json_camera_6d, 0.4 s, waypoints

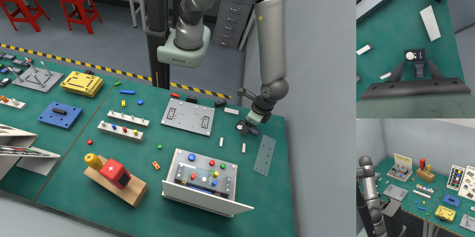R 291 32 715, -4 56 83, 61 -65 46, 64. Base. Camera 1440, 4 -56 -83
{"arm": {"position": [0.291, 0.032, 0.715], "rotation": [-0.795, -0.520, 0.312, 0.605, -0.647, 0.464], "gripper": 0.064}, "base": [0.000, 0.000, 0.000]}

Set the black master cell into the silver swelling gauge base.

{"arm": {"position": [0.290, 0.037, 0.723], "rotation": [-0.790, -0.525, 0.316, 0.612, -0.642, 0.462], "gripper": 0.064}, "base": [0.000, 0.000, 0.000]}
